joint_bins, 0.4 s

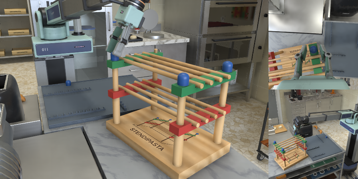R joints -12 100 244 244 -28 -103 91, 972 81 280, 3 -46 -89, -100 -8 1, 42. Torso joints 701. Base. Camera 1680 -160 437, -86 37 -36, 40 92 0

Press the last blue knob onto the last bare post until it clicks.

128 132 112 112 129 120 138 111 128 128 128 128
